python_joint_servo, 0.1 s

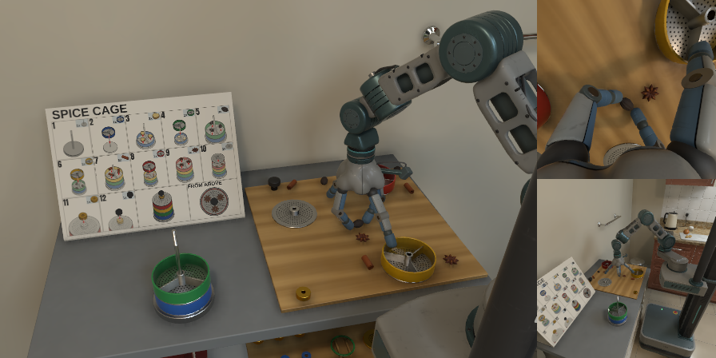R joints 45 -73 40 100 -2 46 -75, 509 77 28, -10 -2 -99, -26 97 0, 26, tips 0 -22 157, 118 0 143, 0 23 157, -118 0 143. Torso joints 574. Base. Camera -318 449 744, 81 -16 -56, -20 -98 -1
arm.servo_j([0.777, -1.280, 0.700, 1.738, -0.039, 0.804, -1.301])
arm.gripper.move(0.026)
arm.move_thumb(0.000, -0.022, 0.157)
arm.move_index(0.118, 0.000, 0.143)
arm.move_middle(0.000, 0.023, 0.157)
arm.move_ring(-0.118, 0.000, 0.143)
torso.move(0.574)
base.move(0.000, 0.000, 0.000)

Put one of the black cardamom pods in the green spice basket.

arm.servo_j([0.778, -1.284, 0.683, 1.745, -0.040, 0.814, -1.297])
arm.gripper.move(0.011)
arm.move_thumb(0.000, -0.020, 0.157)
arm.move_index(0.114, 0.000, 0.146)
arm.move_middle(0.000, 0.020, 0.156)
arm.move_ring(-0.114, 0.000, 0.146)
